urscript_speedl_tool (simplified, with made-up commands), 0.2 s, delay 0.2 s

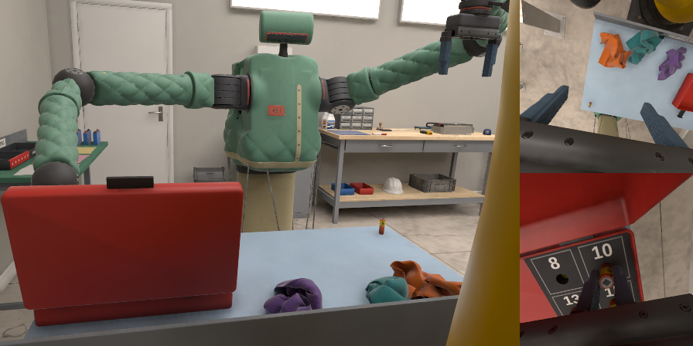R -405 421 763, 0 100 0, -98 0 -21, 20. L 485 -49 949, 0 100 0, -97 0 -22, 110. Base. Camera 504, 1 22 97, 100 -4 0

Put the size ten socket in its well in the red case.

right: speedl(in_tool([0.000, 0.000, 0.000, 0.00, 0.00, 0.00]), a=5)
right: rq_move(154)
left: speedl(in_tool([0.000, 0.000, 0.000, 0.00, 0.00, 0.00]), a=5)
left: rq_move(0)
set_base([0.000, 0.000, 0.00])
